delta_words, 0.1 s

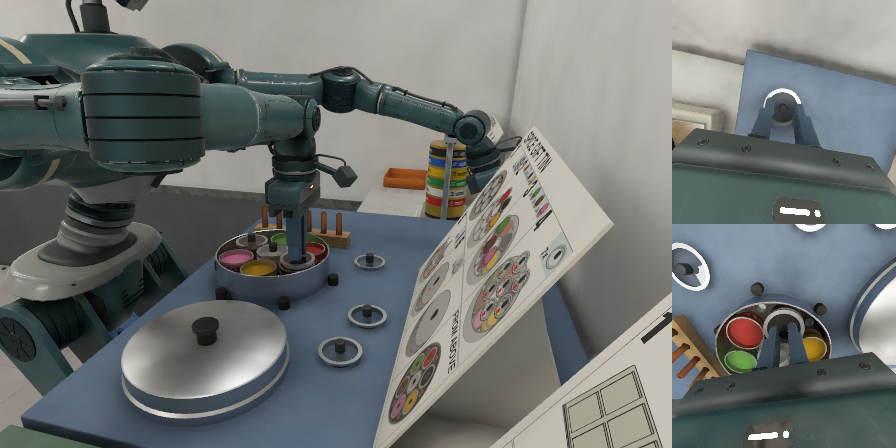R -61 295 648, -1 100 0, -25 0 -97, 13. L 358 330 882, 39 91 -11, -27 0 -96, 26. Base. Camera 365, 0 36 93, 100 0 0

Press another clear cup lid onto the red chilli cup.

R left 1 down 9 tipaway 0 close 12 L down 8 tipaway 0 B500500500
